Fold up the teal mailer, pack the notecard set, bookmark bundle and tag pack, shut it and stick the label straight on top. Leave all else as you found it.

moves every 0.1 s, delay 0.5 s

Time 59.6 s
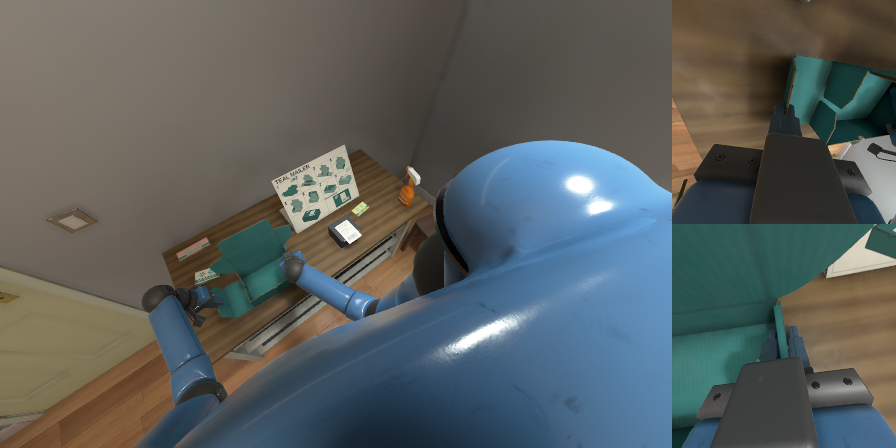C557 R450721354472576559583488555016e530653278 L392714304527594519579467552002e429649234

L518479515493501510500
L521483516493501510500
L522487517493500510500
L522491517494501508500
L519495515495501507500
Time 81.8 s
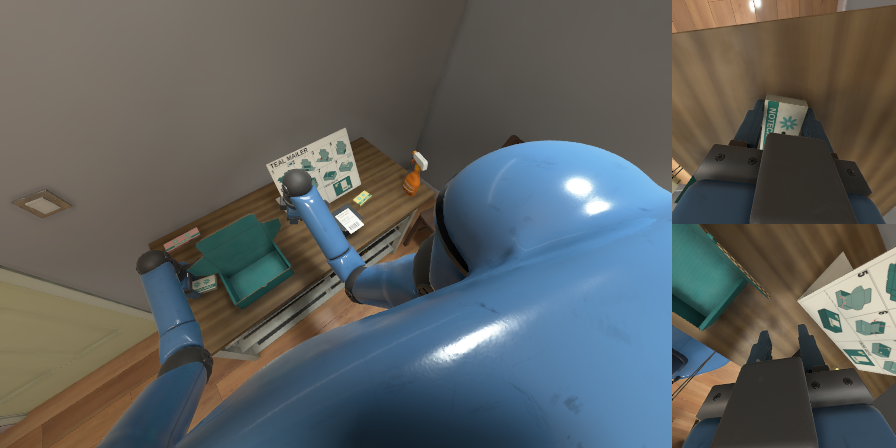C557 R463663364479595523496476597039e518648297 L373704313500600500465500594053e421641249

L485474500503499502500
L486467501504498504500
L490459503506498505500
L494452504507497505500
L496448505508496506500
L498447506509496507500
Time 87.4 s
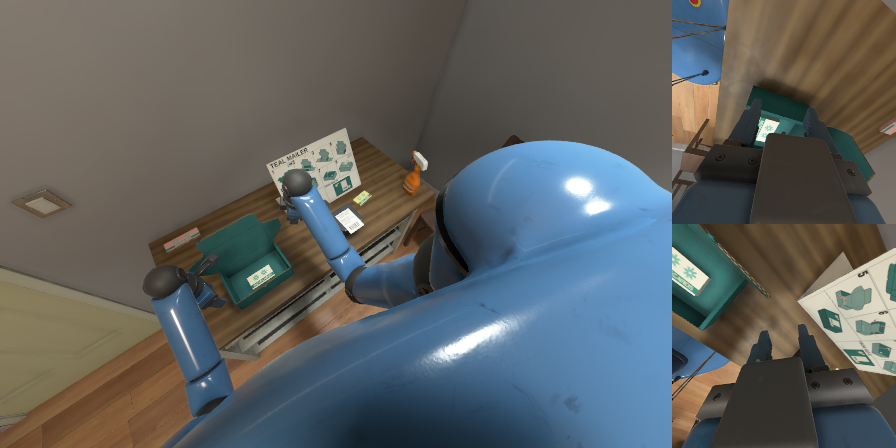C557 R463663364479595523496476597039e518648297 L402680298501599514421492560061e440651227

L450508482503488496500
L450508483504488496500
L452508484504489497500
L457507485503490497500
L466506489503492498500
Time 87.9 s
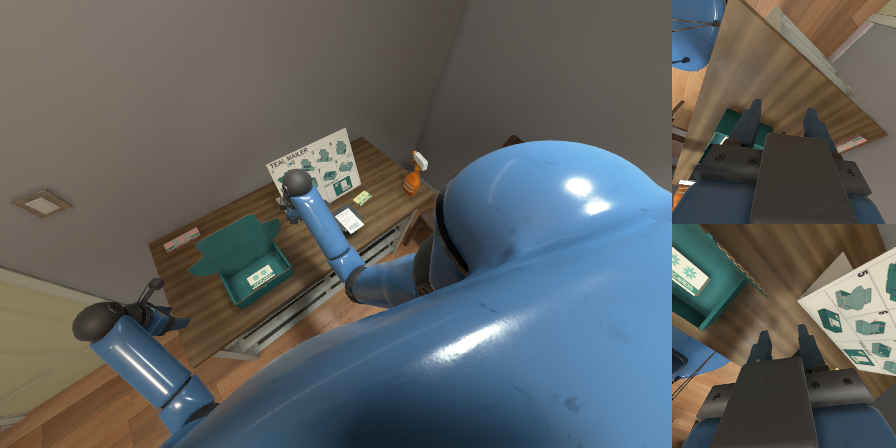C557 R463663364479595523496476597039e518648297 L377681283503598521409494540061e435651223

L476504492502494498500
R501500500 L488502496
hold
hold
hold
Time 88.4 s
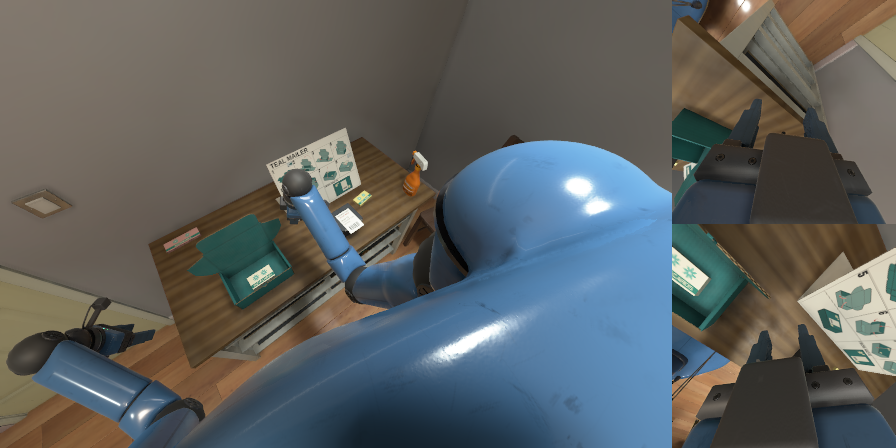C557 R463663364479595523496476597039e518648297 L352686275505596529402499520061e421648225

L500500500
hold
B500501497
B499505489
B499510478
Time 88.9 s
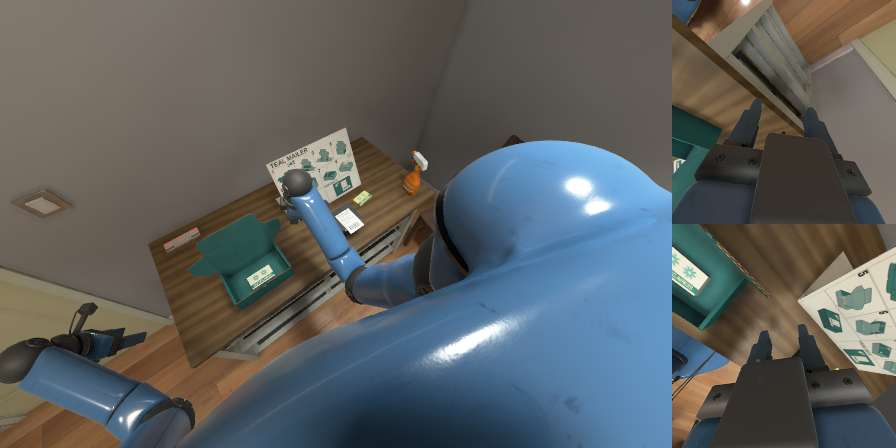C557 R463663364479595523496476597039e518648297 L347687273505595530401500517061e416646226

B498515466
B498519455
B497523446
B497526438
B497529431
B497531427
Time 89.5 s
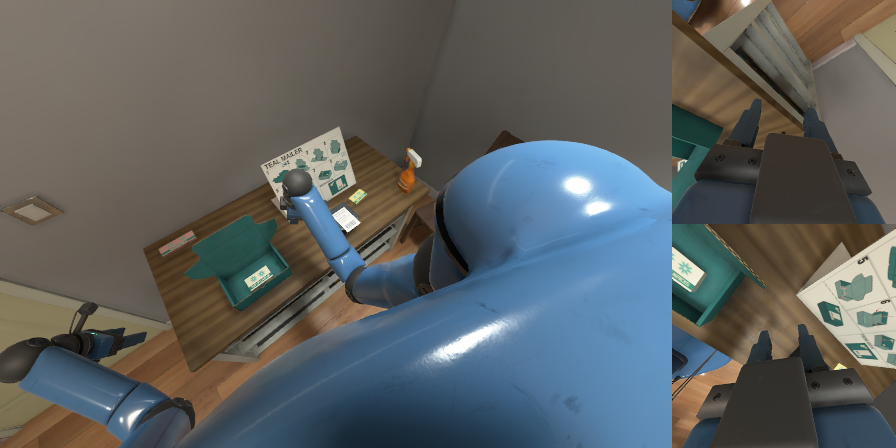C557 R463663364479595522496476597039e517648297 L346687273505595530401500517061e416646225

B497532424
B497532423
B497532424
B497531427
B498529432
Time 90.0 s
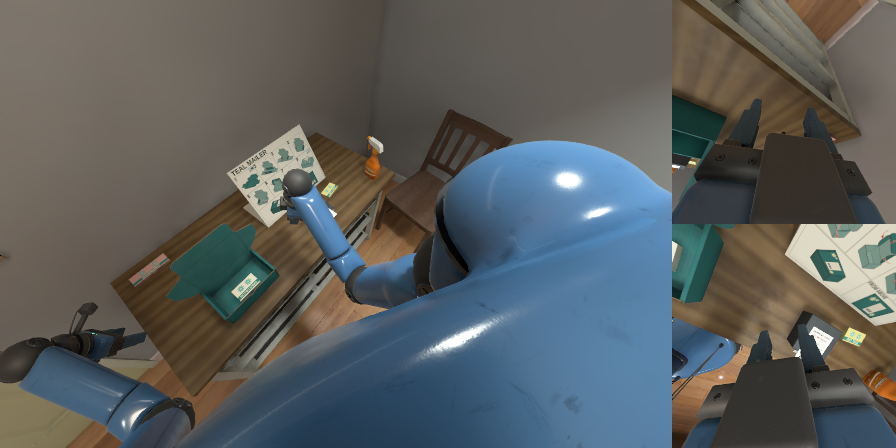C557 R463663364479595523496476597039e517648299 L347687273505595530401500517061e417646224

B498526438
B497522447
B497518455
B498514466
B499510477
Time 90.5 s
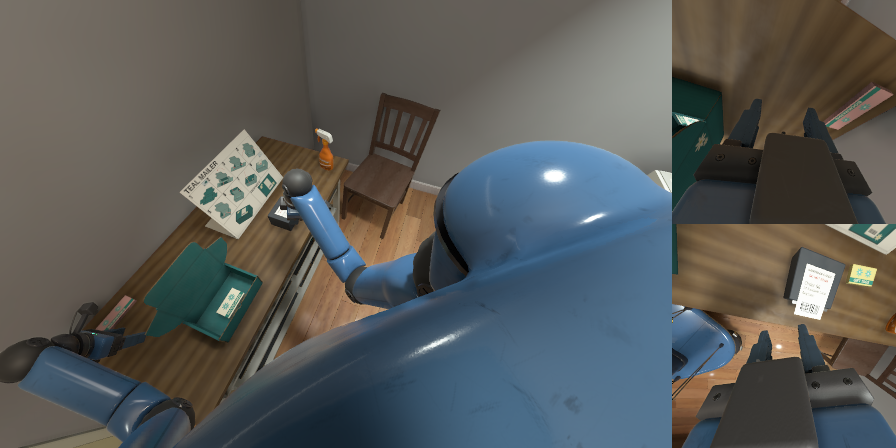C557 R463663364479595523496476597039e517648299 L347687273505595530401500517061e417646225

B499505489
hold
hold
hold
hold
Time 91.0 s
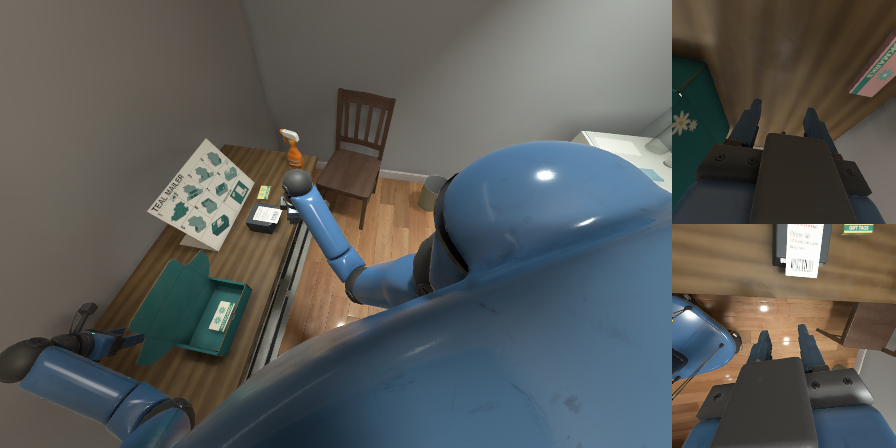C557 R463663364479595523496476597039e518648298 L347687273505595530401500517061e417646226

hold
L491501496
L482502492
L473503488
L466504486
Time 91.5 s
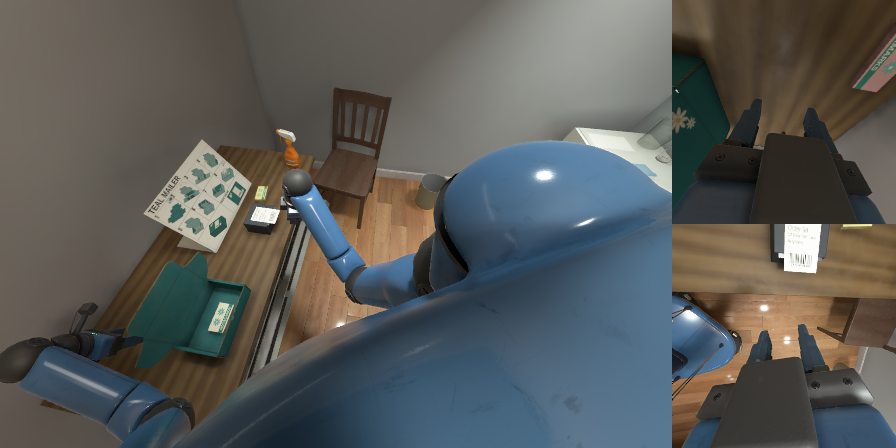C557 R463663364479595523496476597039e518648297 L347687273505595530401500517061e416646226

L461506484
L459506483
L459506482
L461506483500499501500
L467507486
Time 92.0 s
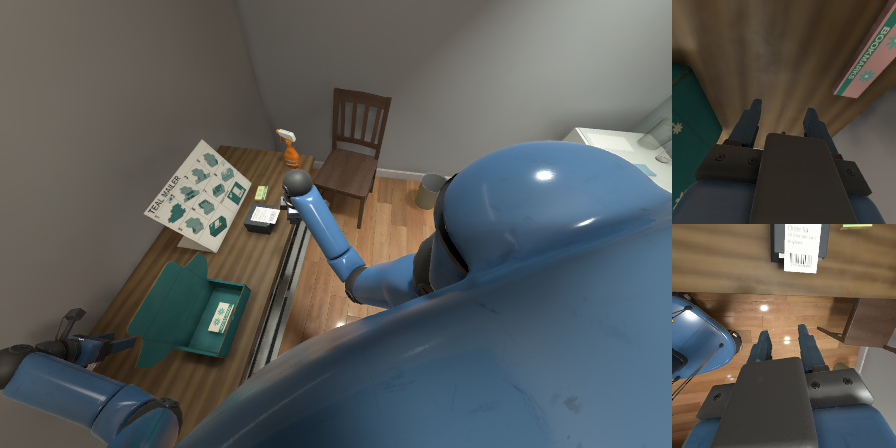C557 R463663364479595523496476597039e518648297 L338688269506595530401500517061e411644226

L475509489
L485512493
L493514497
L498509499
hold
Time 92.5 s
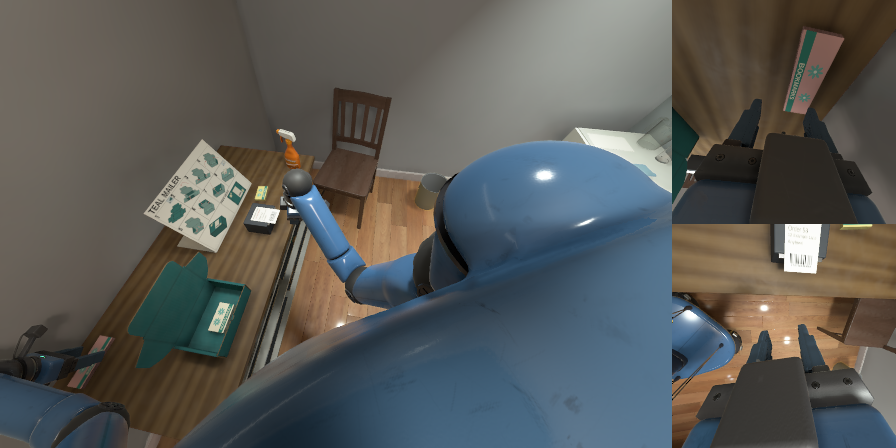C557 R463663364479595523496476597039e518648297 L318692261506595530401500517061e393633225

hold
hold
L500500500
L501503500500500500496
L501509500
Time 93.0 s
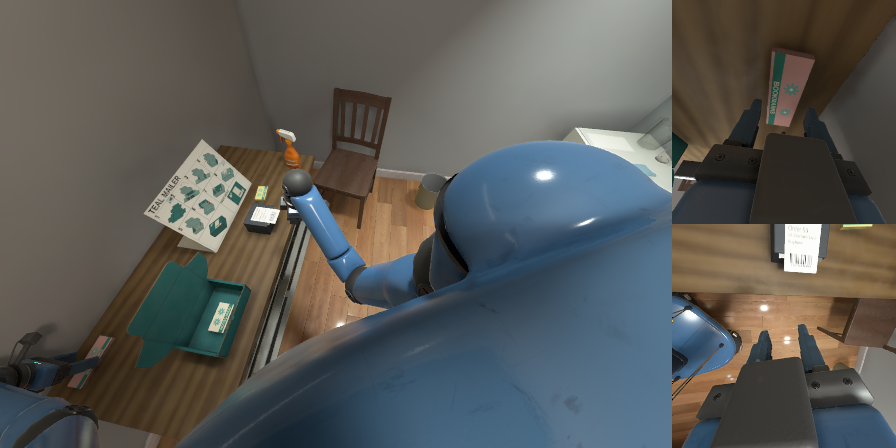C557 R463663364479595523496476597039e518648297 L310697258505595530401500516061e384626225

L502513499
L501512500
L500509500500499500500
L500504500
hold
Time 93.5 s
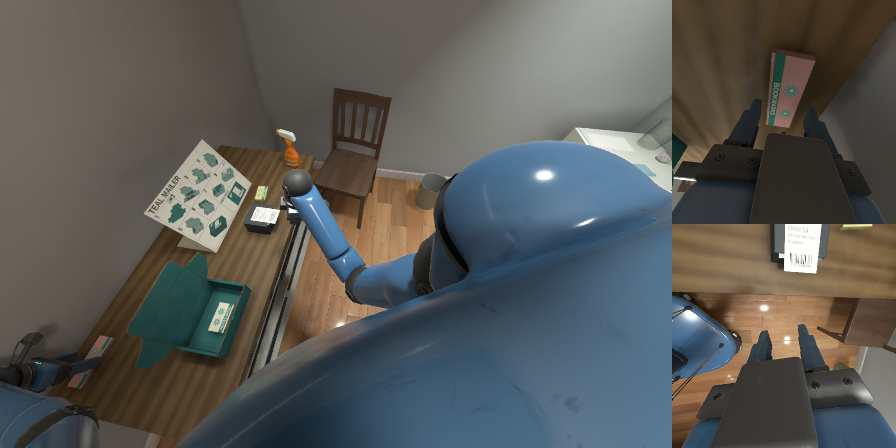C557 R463663364479595523496476597039e518648297 L310699258505595530401500516061e384626225

hold
L500499500500500500496
hold
L500500500500500500496
hold
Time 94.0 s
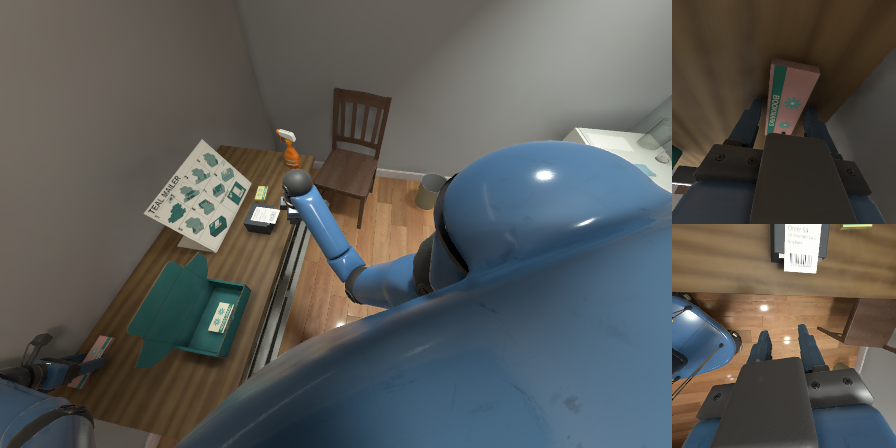C557 R463663364479595523496476597039e518648297 L311704258505595530401500515058e383625225

L500500500500500500496
L500499500
L500499500500500500496
hold
L500500500500500500496
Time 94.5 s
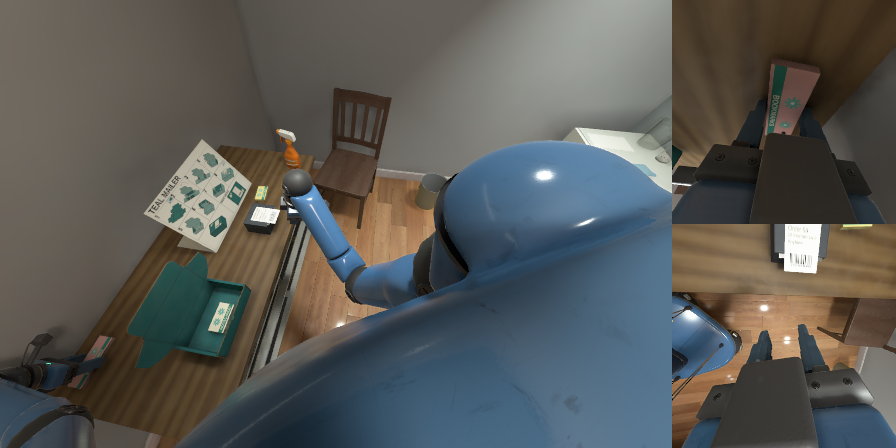C557 R463663364479595523496476597039e518648297 L311704258505595530401500515049e383625225

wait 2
L501489501
L503478502
L510470508501500501500
L519465514
L526464520500501501500
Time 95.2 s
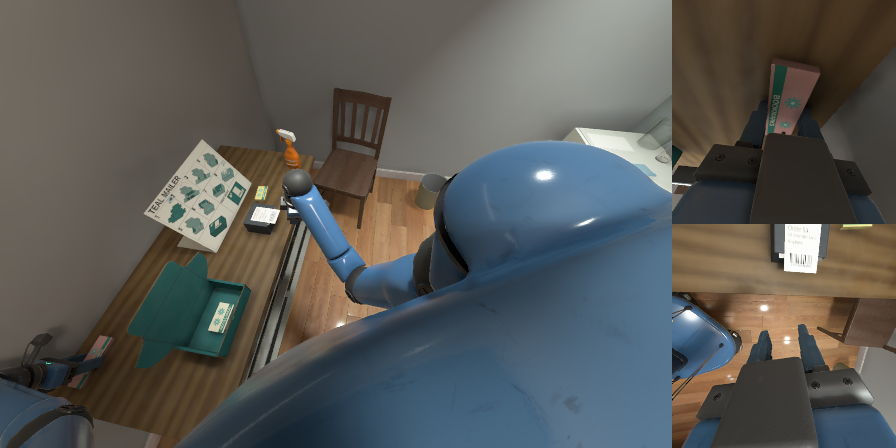C557 R463663364479595523496476597039e518648297 L310703258505595530401500515044e383625225

L530464524501501502500
L532464526502500503500
L532464526502500504500
L531463526502501505500
L531463526503501506500
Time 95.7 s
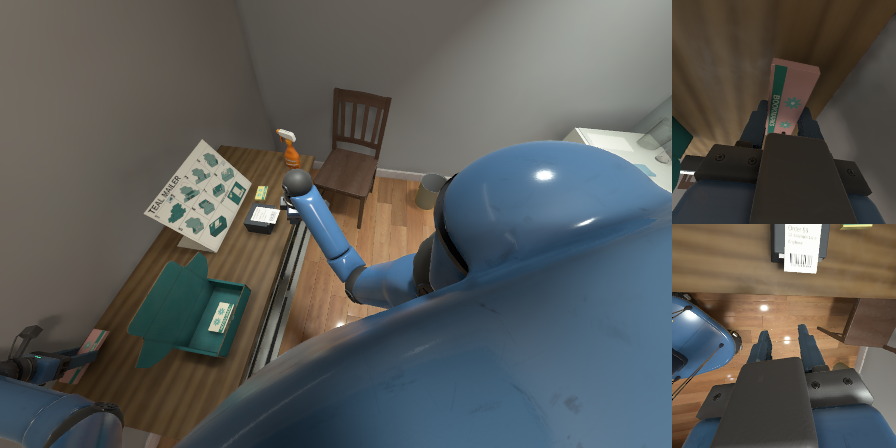C557 R463663364479595523496476597039e518648297 L316689262503595531401498515044e391632226

L531464527505500506500
L531464528506500507500
L530463527506501508500
L530463527507501508500
L530463527508500508500
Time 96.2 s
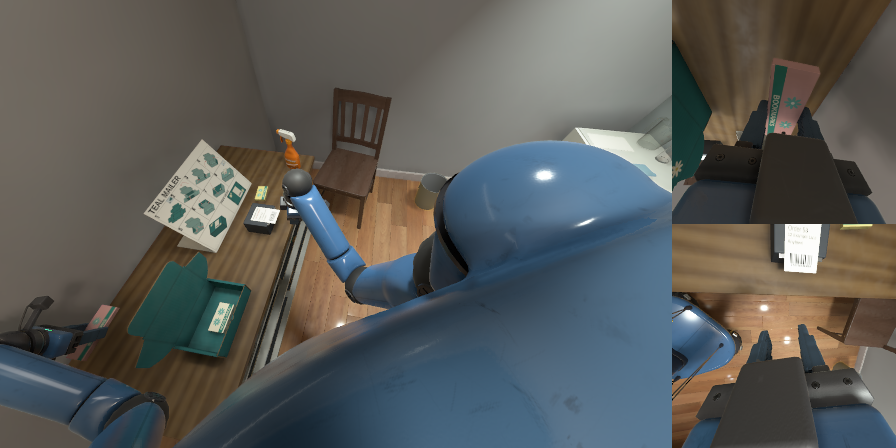C557 R463663364479595523496476597039e518648297 L333669276495594534402489516044e405641229

L530463527509501507500
L532464526509501507500
L535465525510501507500
L539468522511501506500
L544473519511502504500
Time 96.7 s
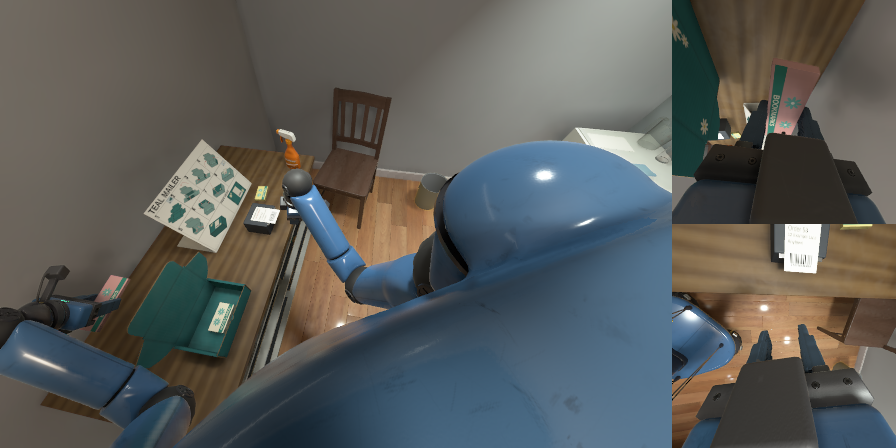C557 R463663364479595523496476597039e518648297 L348651289483589543404475515044e415645231

L548478514511502502500
L550484510511502501500
L552495505508503499500
L551508499505503496500
L542525492501502494500
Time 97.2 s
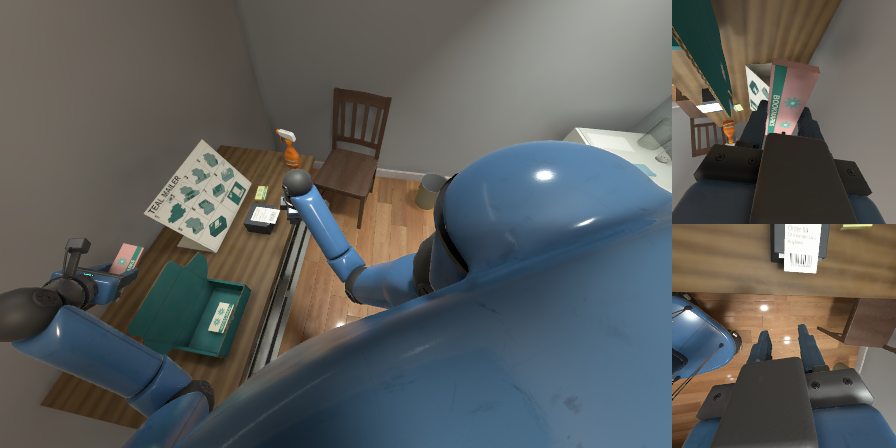C557 R463663364479595523496476597039e518648297 L370631304472575560409459509044e423647234

L530539487497501493500
L517548484492501493500
L506553482488500493500
L501554481486500492500
L500554481485500491500
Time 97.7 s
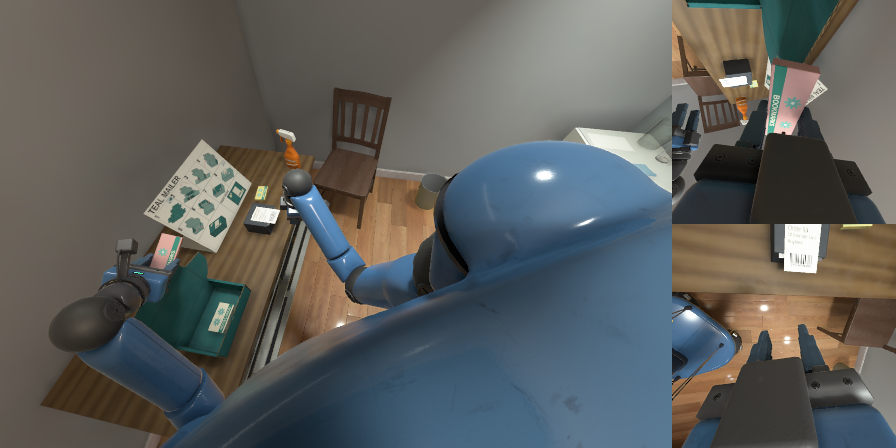C557 R463663364479595522496476597039e518648297 L397629306476566571409460507044e438651226

L500550482486500492500
L500545483488500492500
L500538485488500491500
L501531488487500491500
L501525491489500492500
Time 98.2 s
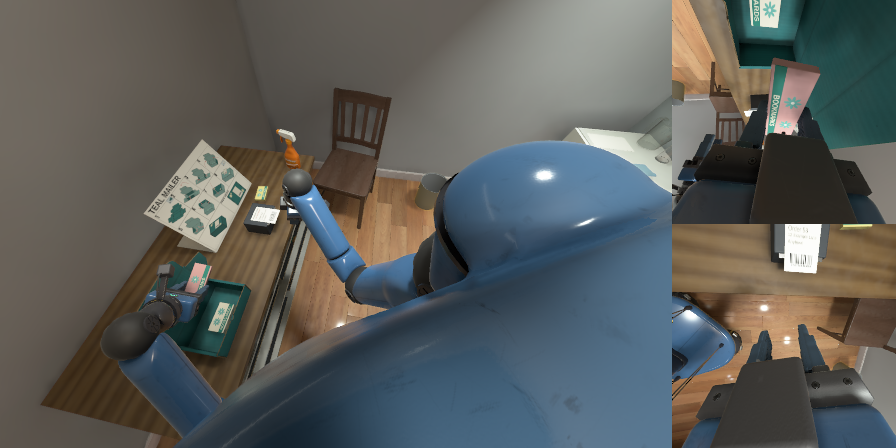C557 R463663364479595523496476597039e518648297 L403656297487581557404475513044e450653210

L501520494492500494500
L501511497496500497500
hold
hold
hold
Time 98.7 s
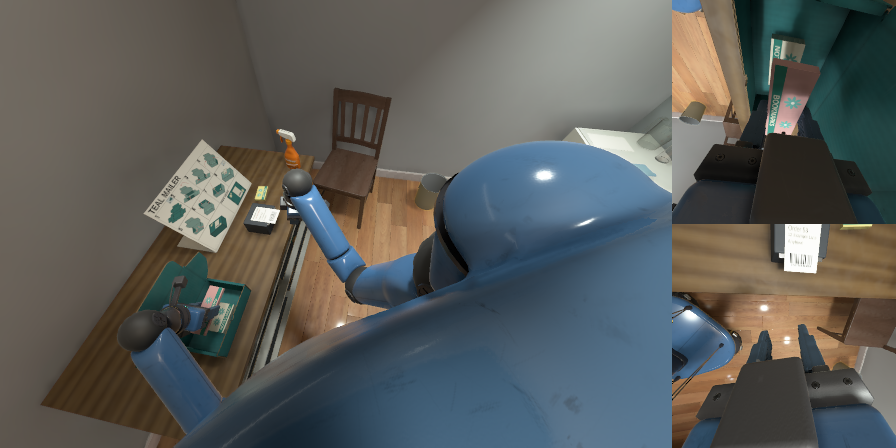C557 R463663364479595523496476597039e518648297 L404678289501593536402495517044e450653210

hold
L499508500
L499517499
L500522499
L500524499
L500522500
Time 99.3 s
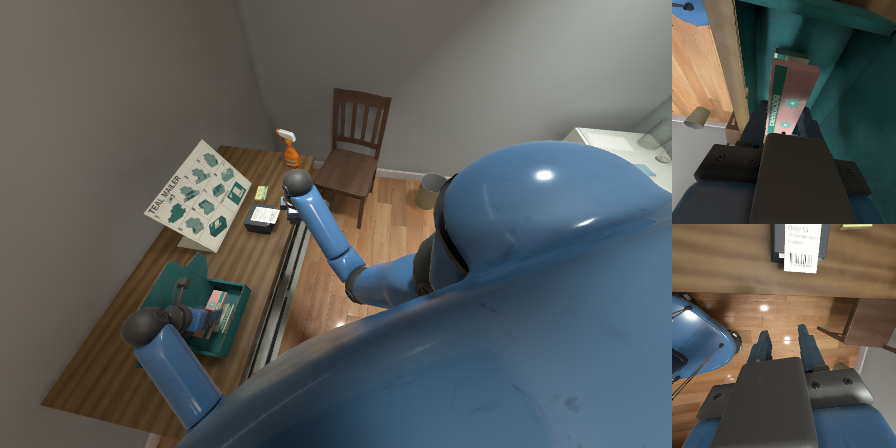C557 R463663364479595523496476597039e518648297 L404682288505595531401500517044e449653212

L500518500500500500514
L500514500
L500510500
L501505500
L501502499
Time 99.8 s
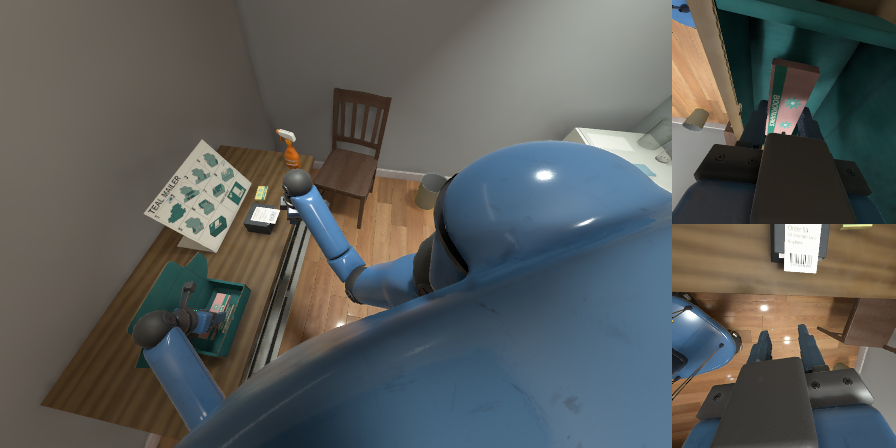C557 R463663364479595523496476597039e518648297 L404691288505595531401500517044e450653210

hold
hold
hold
hold
hold
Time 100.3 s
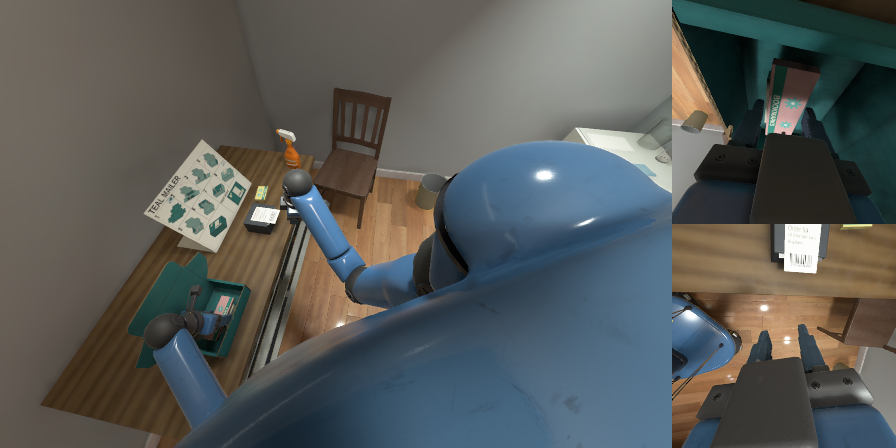C557 R463663364479595523496476597039e518648297 L404698288506595531401500517058e451653209

R500498500 L500497500
R500492500e500492500 L500491500e500492501
R500484500e500483500 L500484500e500483500
R500477500e500478500 L500478500e500479500
R501473499e498478502 L500474500e499479501
R500475500e499479502 L500474500e499480501
R500480500e500480500 L500479500e500480500
R500482500e501480499 L500482500e500480500
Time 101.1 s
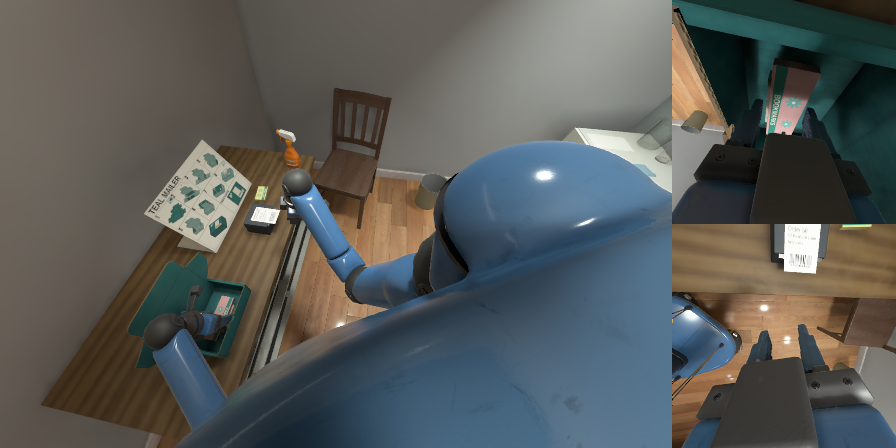C557 R463662364479595522496476597039e518648297 L404698288506595531401500517058e451653209

R500480500e500480500 L500480500e500479500
R500482499e501480499 L500482500e500479500
R500489499e502484497 L500489500e501482499
hold
hold
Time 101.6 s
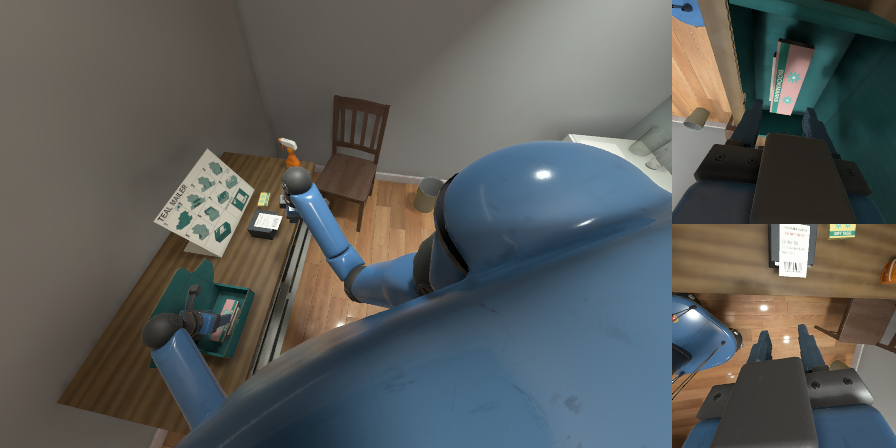C557 R463661364479595523496476597039e517647298 L403697288505595531401500517058e451653209

hold
R500498501 L500499500
hold
B500499502
B500496508
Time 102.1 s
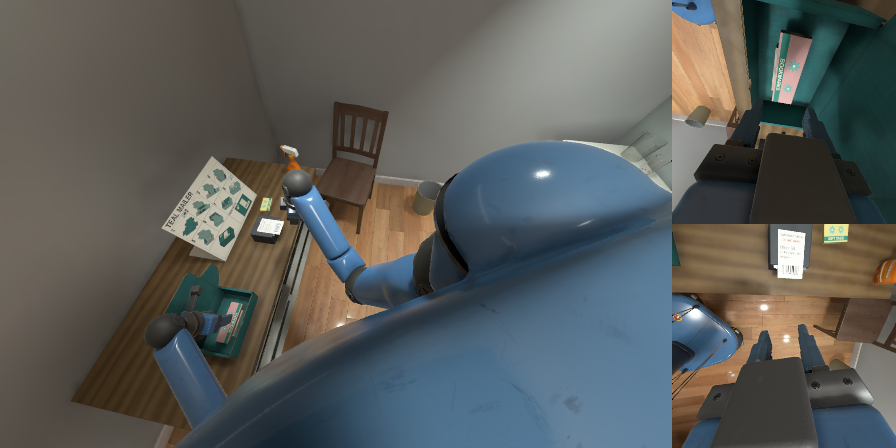C557 R463663364479595523496476597039e518648297 L403699288505595531401500517058e451653209

B500490517
B500485526
B500480535
B500476543
B500471551
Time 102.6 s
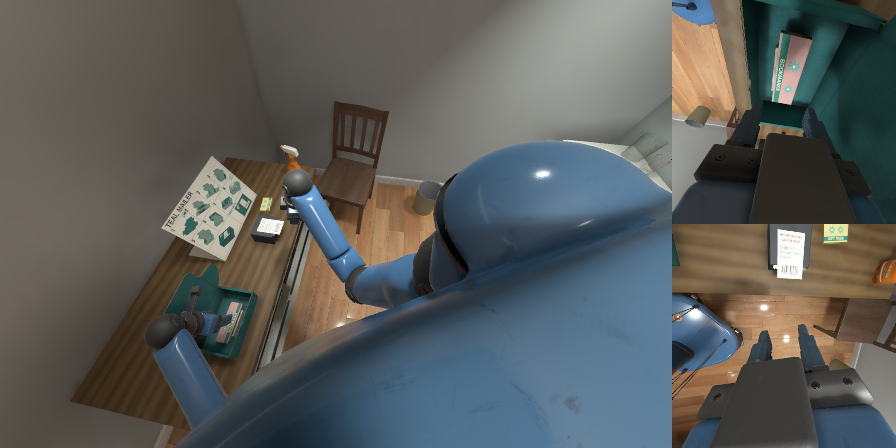C557 R463663364479595523496476597039e518648297 L404699288505595531401500517058e451653209

B500468559
B501465565
B501462570
B501459574
B501458577
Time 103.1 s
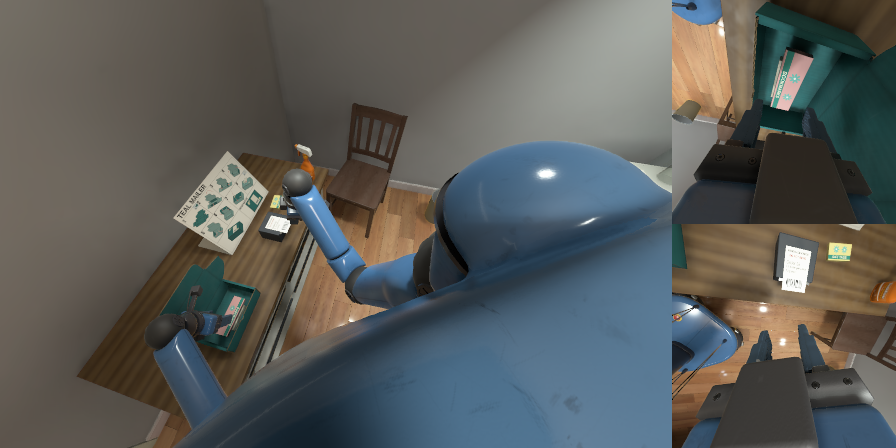C557 R463663364479595523496476597039e518648297 L404699288506595531401500517058e451653209

B502456579
B502456580
B502456580
B502457579
B501458577
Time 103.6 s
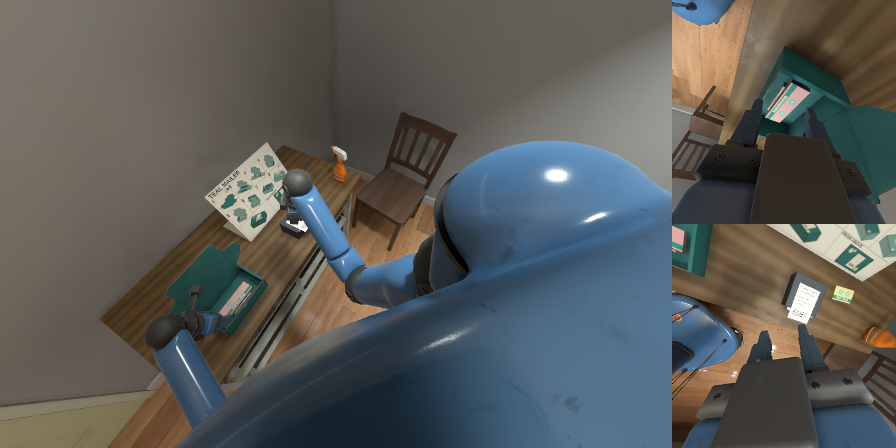C557 R463663364479595523496476597039e518648297 L404699288506595531401500517058e451653209

B501460573
B501463569
B501466563
B500469557
B500473549
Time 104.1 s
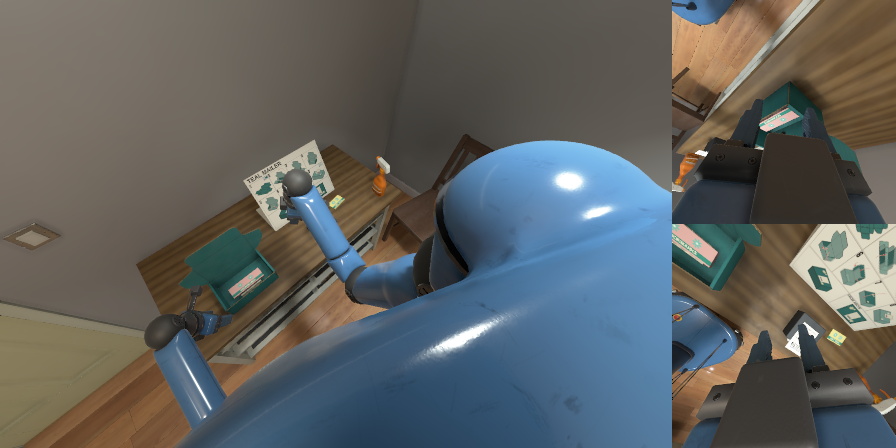C557 R463663364479595523496476597039e518648297 L403699288505595531401500517058e451653209

B500477542
B500482533
B500486525
B500492515
B500497506
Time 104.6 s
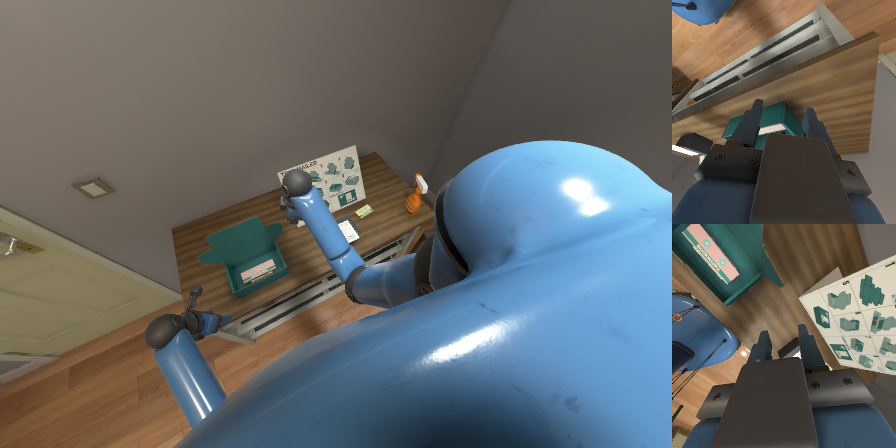C557 R463663364479595523496476597039e518648297 L403699288505595531401500517058e451653209

hold
hold
R509505504500499499521 L499498502500506502496
R521511509499497498500 L499496506500511503500
R531517514498496497500 L499495508500513504500
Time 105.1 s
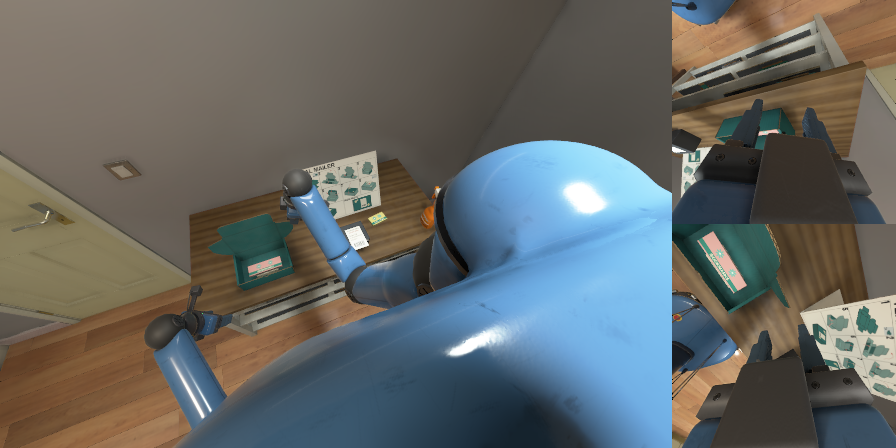C557 R463663364479595522496476597039e518648297 L403698288505595531401500517058e451653208

R538522517498495497500 L499495508500515505496
R542525518498495496500 L498495508500516505500
R543525519498494496500 L497495508499517505496
R544525519498494496500 L497495508499518505500
R544525519498494495500 L498495509500518505496
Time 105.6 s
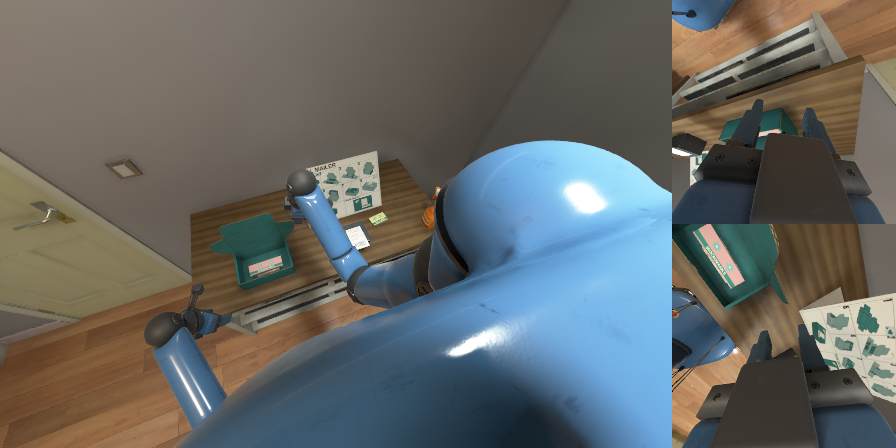C557 R468665366480596522494477597039e520648297 L403698289506595530403498525054e450653210

R544526519498494495500 L498495509500518505500
R544526520498495496500 L497495509500518504496
R544525520498495496500 L497495508500518504500
R544524520498494496500 L497495509500518505496
R544525519498494496500 L498495509500518505500
